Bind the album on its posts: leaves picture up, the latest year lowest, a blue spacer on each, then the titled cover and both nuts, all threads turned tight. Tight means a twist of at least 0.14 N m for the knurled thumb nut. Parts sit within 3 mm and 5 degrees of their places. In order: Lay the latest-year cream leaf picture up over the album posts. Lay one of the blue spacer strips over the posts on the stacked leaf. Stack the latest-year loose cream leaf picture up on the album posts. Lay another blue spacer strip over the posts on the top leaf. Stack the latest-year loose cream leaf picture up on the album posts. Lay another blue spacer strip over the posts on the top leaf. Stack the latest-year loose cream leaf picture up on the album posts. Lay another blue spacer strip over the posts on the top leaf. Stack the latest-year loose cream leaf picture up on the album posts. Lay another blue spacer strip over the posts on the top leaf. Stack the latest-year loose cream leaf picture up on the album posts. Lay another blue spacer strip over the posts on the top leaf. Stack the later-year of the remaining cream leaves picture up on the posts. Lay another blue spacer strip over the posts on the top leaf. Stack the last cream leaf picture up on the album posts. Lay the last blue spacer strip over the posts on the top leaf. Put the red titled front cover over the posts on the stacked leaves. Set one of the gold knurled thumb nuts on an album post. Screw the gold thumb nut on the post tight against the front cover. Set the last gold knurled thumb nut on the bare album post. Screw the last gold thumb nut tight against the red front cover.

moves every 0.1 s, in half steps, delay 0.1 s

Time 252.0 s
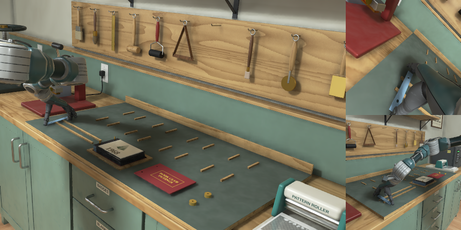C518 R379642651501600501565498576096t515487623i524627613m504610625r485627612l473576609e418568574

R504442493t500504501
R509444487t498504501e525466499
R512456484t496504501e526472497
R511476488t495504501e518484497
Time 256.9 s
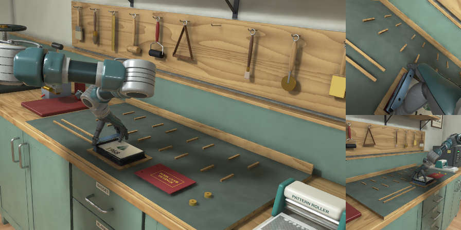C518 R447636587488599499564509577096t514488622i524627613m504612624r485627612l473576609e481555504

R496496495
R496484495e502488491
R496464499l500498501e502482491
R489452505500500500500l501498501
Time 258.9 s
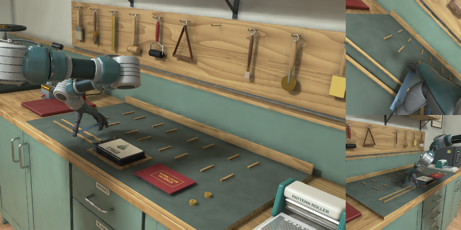C518 R423636609501600501565498576096t515486622i524627613m504610624r485627612l473576609e468559540

R500508500
R502518501
R502526501
R502524501
R500518500
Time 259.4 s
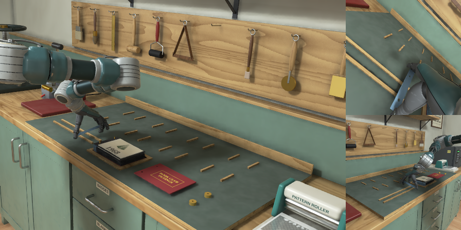C518 R424640609501600501565498576096t515486622i524627613m504610624r485627612l473576609e467561540

R498512501
R498506499
R498502499
hold
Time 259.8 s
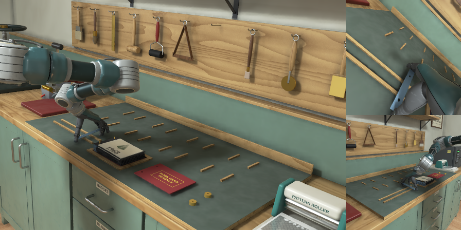C518 R424642609501600501565498576096t515486622i524627613m504610624r485627612l473576609e467562541

hold
Rt501502501m500514496
Rm500518494
Rt502501500m501518492
Rt500501500m500509496l499500500
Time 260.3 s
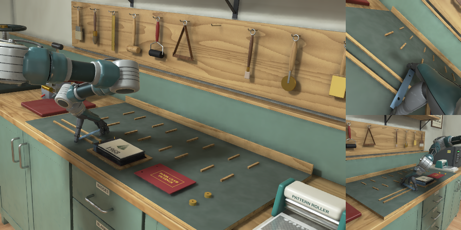C518 R424642609501600501565498576096t515488623i524627613m504623621r485627612l473576609e467562541

Rm500500501
Rt499500500m500496503
Rm500496503
hold
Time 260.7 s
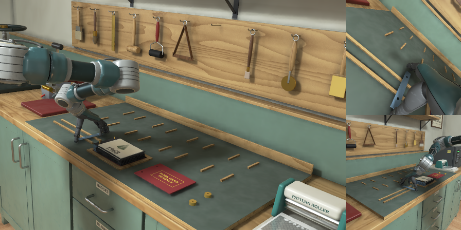C518 R424642609501600501565498576096t515488623i524627613m505629619r485627612l472576609e467562541

hold
R496498499500502500500
R494498500
hold
hold
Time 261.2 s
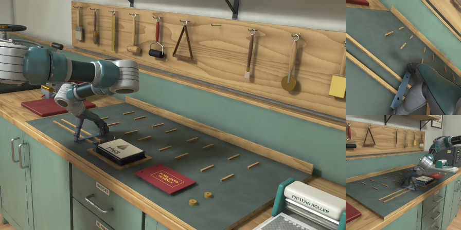C518 R424642609501600501566498575096t515488623i524627613m505627620r485627612l472576609e467563541

hold
Rt500502501m499494503
hold
Rt501500500m499494502
Rt500498499m500494502
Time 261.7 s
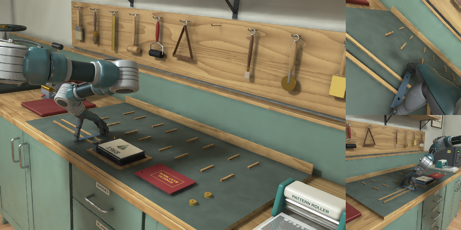C518 R424642609501600501566498575096t515490624i524627613m504622623r485627612l472576609e467563541

Rm500494502
Rt500500501m500494502
Rt500503501m500494502
Rt500502501m500494502
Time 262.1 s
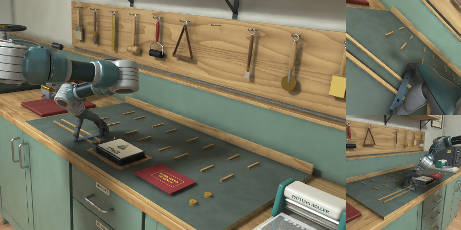C518 R424642609501600501566498575096t515487623i524627613m504616625r485627612l472576609e467563541

Rt499496498m501494501
Rt499495498m501494501
Rt499495498
Rt499495498m500497501
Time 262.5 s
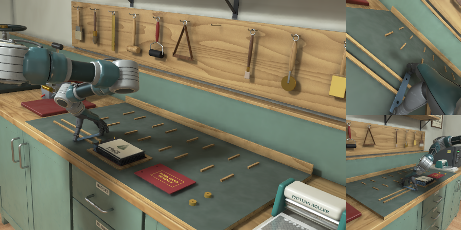C518 R424642609501600501566498575096t515483621i524627613m504611626r485627612l472576609e467563541

Rt501497499m500497501
R496502499t499498499m500497501
R496504499t498499499m500496501
Rt497499499
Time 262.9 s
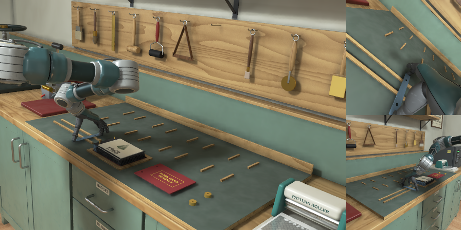C518 R424642610501600502566498575096t514479619i524627613m504609626r485627612l472576609e466563541

R497502497500500500500
R497490497
R499476496t499500500e504482499
R501454498
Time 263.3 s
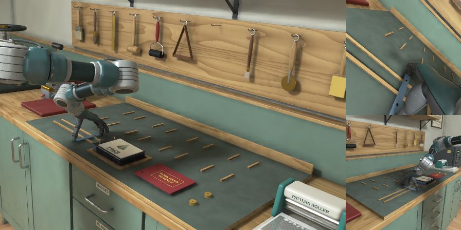C518 R424642609502600502566498575096t512478619i524627613m504607627r485627612l472576609e466563541

R505442494
R507444488
R512458484
R509478487
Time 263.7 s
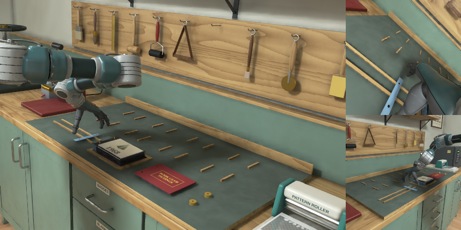C518 R425631608501600502566498575096t511478619i524627613m504605627r485627612l472576609e470556538

hold
hold
hold
hold
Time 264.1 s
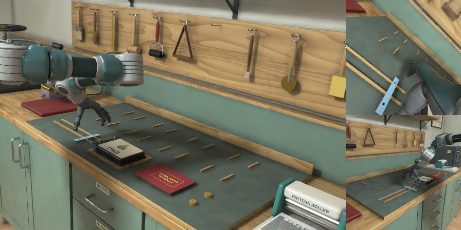C518 R426629607501600502566498575096t511478619i524627613m504605627r485627612l472576609e470556537

R498498499
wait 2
Rt503507503m500518494
Rt504509504
Rm500516494
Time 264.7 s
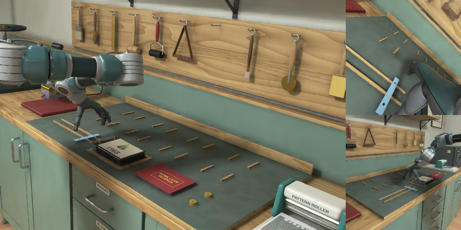C518 R426629607501600502566498575096t513484621i524627613m504620623r485627612l472576609e470556537

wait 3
Rt500501500
hold
hold
R489516497t500503501
R478532496
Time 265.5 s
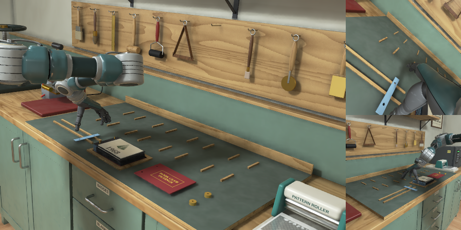C518 R426629607501600502566498575096t515488623i524627613m504626620r485627612l472576609e470556537

R472542496e485518521
R474542497500498500500
R482538497
R493532496
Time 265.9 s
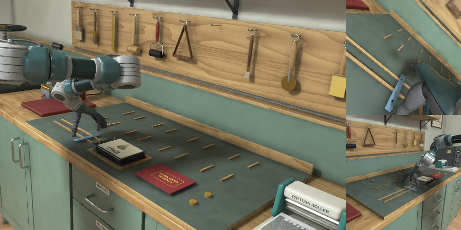C518 R421637607501600502565498576096t515491624i524627613m504626620r485627612l472576609e467561541

R498522501
R501514502t500499500
R504506505
R509500508t500499500
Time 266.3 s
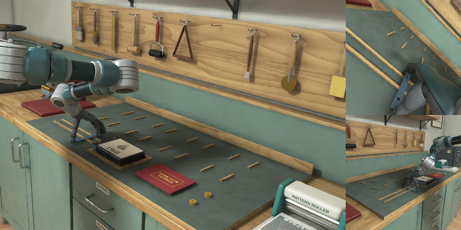C518 R421642607501600502565498576096t515490624i524627613m504626620r485627612l472576609e466563541

R506498507t500498499
R503498503
R498500501
Rt500501500
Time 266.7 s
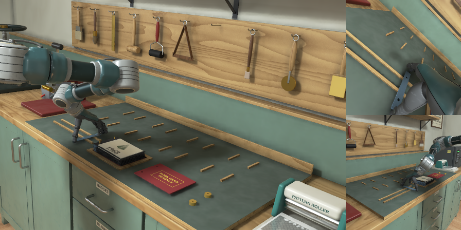C518 R423642608501600502565498576096t515489623i524627613m504626620r485627612l472576609e467562541

Rt500503501
hold
hold
Rt500501500
Rt500497499m500497501
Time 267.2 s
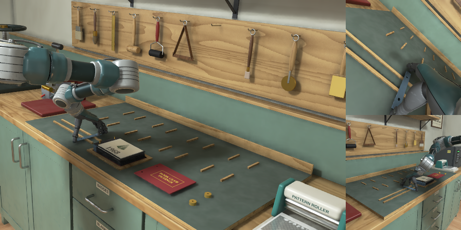C518 R423642608501600502565498576096t515491624i524627613m504626620r485627612l472576609e467563541

Rt501494498m500494502
Rt500496499m500494502
Rt500499500m500494502
Rt500503501m500494502
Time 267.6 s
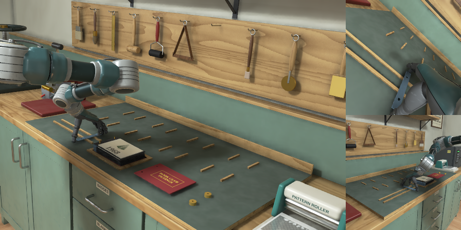C518 R423642608501600502565498576096t515486622i524627613m504620622r485627612l472576609e467563541

Rt500502501m500494502
Rm500494502
Rt500503501m499494502
Rt499503501m499494501
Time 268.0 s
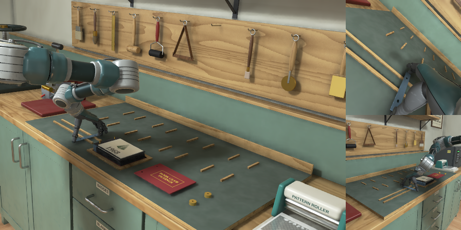C518 R423642608501600502565498576096t516486623i524627613m504614624r485627612l472576609e467563541

Rt499505501m499494501
Rm500494501
Rm501494501
hold
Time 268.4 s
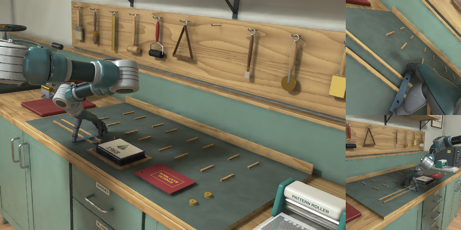C518 R423642608501600502565498576096t515487622i524627613m503613624r485627612l472576609e467563541

hold
R498500499
R498504499
hold
hold
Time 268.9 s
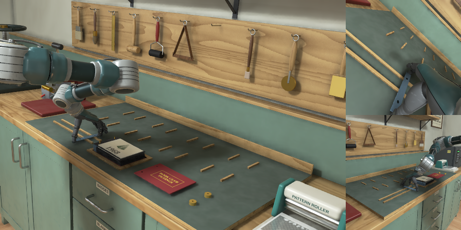C518 R423642608501600502565498576096t515486622i524627613m504613624r485627612l472576609e467563541

R499492498
R499478498
R499458498
R501442496e509470493
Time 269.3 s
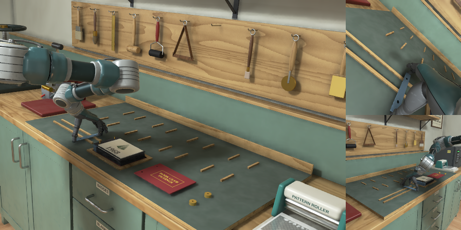C518 R423640608501600502565498576096t515486622i524627613m504613624r485627612l472576609e467561540

R508442491e515466485
R513454486
R511472487
hold
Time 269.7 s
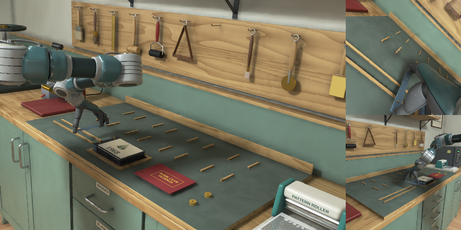C518 R424630607501600502565498576096t515486622i524627613m504613624r485627612l472576609e470556538

hold
hold
hold
R505484490
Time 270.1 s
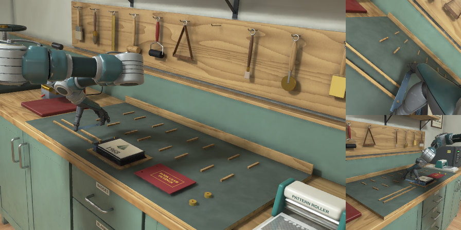C518 R425629606501600502565498576096t515486622i524627613m504613624r485627612l472576609e470556537

R519470480
R543470461502500499500
R560484441
R571494429504500501500e540488393
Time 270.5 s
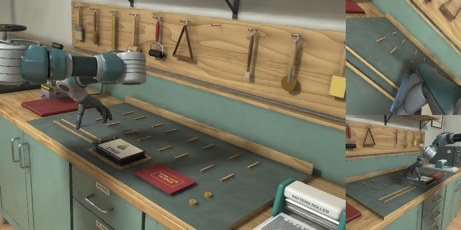C518 R429625602501600502565498576096t515486622i524627613m504613624r485627612l472576609e474554530

R570498432
R557500444
R542504459502500499500
R526506474
